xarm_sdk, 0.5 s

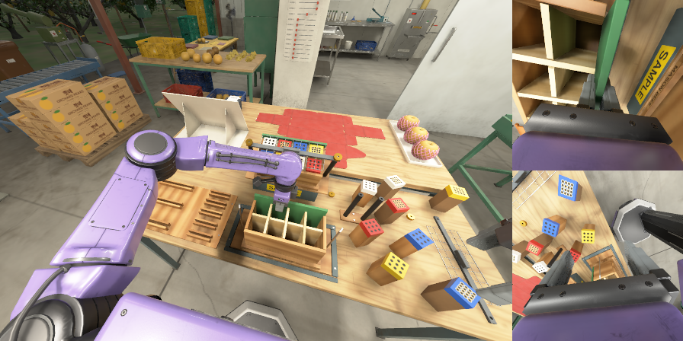R 307 -380 322, 0 1 -100, -94 35 0, 94. L 482 7 118, -2 1 -100, 100 -4 -2, 14. Base. Head 13 47. Camera 128 17 677, 67 15 -73, 22 -98 0
right.set_servo_cartesian([307.1, -379.7, 321.6, 179.7, 0.4, -110.3])
right.set_gripper_position(850)
left.set_servo_cartesian([482.0, 6.6, 118.5, -178.8, -0.3, 87.7])
left.set_gripper_position(126)
base.move(0.0, 0.0, 0.0)
head.move(12.8, 46.7)

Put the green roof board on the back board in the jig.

right.set_servo_cartesian([307.0, -379.4, 321.6, 179.7, 0.4, -110.3])
left.set_servo_cartesian([479.7, 6.1, 113.3, -179.5, -0.2, 87.8])
left.set_gripper_position(0)
